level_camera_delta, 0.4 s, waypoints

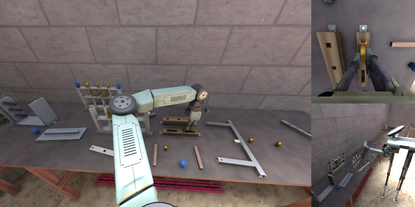R 214 489 453, 0 100 -1, -6 0 -100, 11. Base. Head 4 35. Camera 558, 0 57 82, 100 0 0

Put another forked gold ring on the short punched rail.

R500425500500500500489 B500500500
